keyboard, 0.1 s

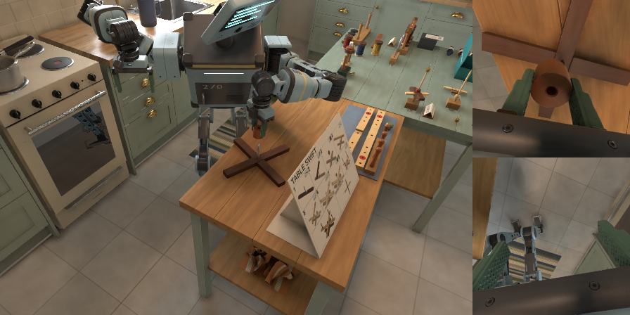R -357 595 1039, 0 100 0, -100 0 -6, 110. L 110 740 989, 0 100 0, 58 0 -82, 42. Base. Camera 1661, 2 67 75, 100 -3 0

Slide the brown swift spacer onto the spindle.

L> d2 f3 s9 x10
